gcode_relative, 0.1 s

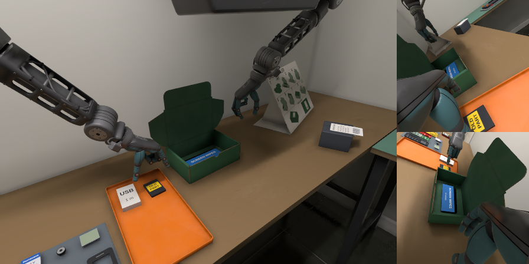R 165 -197 157, -8 -16 -98, 43 88 -18, 42, tips 14 18 124, 23 75 125, 7 75 125, -10 40 66. L 128 242 83, -2 -1 -100, -7 100 -1, 67, tips 15 9 124, 15 -102 125, 6 -43 74, -10 -41 66. Base. Camera -444 401 513, 76 -45 -46, -53 -85 -4

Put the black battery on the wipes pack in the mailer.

T1 G91 G1 X0.0 Y0.0 Z0.0 A0.0 B0.0 C0.0 S42.2
T2 G91 G1 X0.5 Y-0.1 Z-3.8 A0.0 B0.0 C0.0 S57.6
